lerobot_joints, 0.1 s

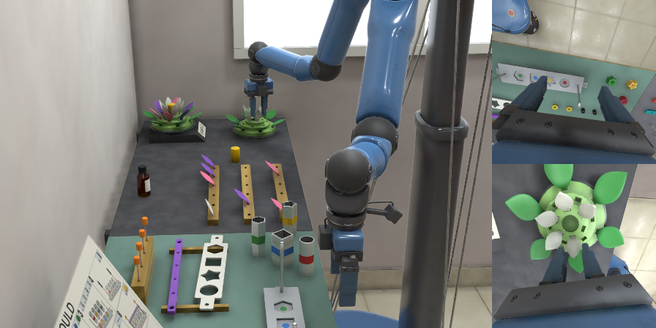R joints 52 14 79 -1 -91 -156, 358 -575 911, 1 -5 -100, -97 -25 0, 30. L joints 70 28 80 0 -108 -70, 255 699 1029, 0 0 -100, 0 100 0, 94. Torso joints 831. Base. Camera 446 1746 1729, -2 -92 -40, -100 2 -1
{"right_j1.pos": 51.7, "right_j2.pos": 14.1, "right_j3.pos": 79.4, "right_j4.pos": -1.1, "right_j5.pos": -90.8, "right_j6.pos": -156.4, "right_grip.pos": 32, "left_j1.pos": 70.1, "left_j2.pos": 27.5, "left_j3.pos": 80.3, "left_j4.pos": 0.0, "left_j5.pos": -107.8, "left_j6.pos": -70.1, "left_grip.pos": 100, "t1.pos": 830.7, "forward.pos": 0.0, "left.pos": 0.0, "turn_left.pos": 0.0}

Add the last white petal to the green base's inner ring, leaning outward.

{"right_j1.pos": 51.0, "right_j2.pos": 13.5, "right_j3.pos": 86.4, "right_j4.pos": -1.3, "right_j5.pos": -97.2, "right_j6.pos": -154.1, "right_grip.pos": 41, "left_j1.pos": 70.1, "left_j2.pos": 27.6, "left_j3.pos": 80.1, "left_j4.pos": 0.0, "left_j5.pos": -107.7, "left_j6.pos": -70.1, "left_grip.pos": 100, "t1.pos": 830.8, "forward.pos": -0.1, "left.pos": 0.0, "turn_left.pos": 0.0}
